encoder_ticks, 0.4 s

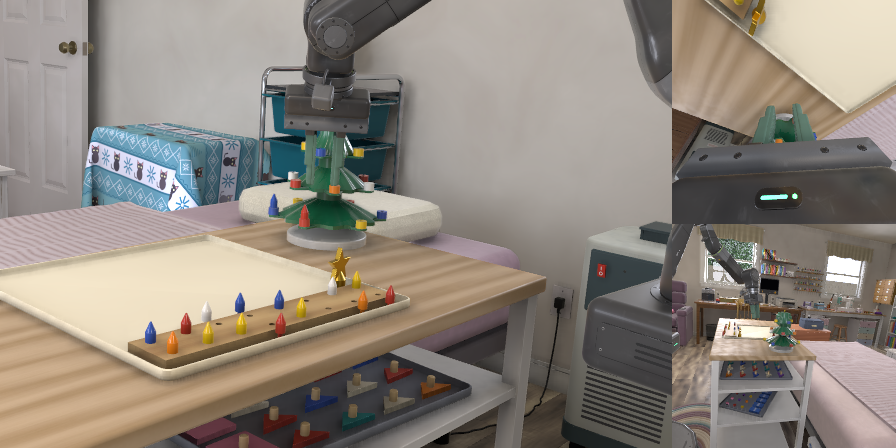R joints -38 39 88 -18 52 91, 537 227 942, 19 -17 -97, 67 75 0, 22. Torso joints 447. Base. Camera -381 1074 1158, 70 -67 -22, -68 -73 6
1612,2490,3046,1838,2640,3088,22,447,0,0,2048

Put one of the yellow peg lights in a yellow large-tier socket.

1545,2414,3152,1839,2580,2960,22,447,0,0,2048
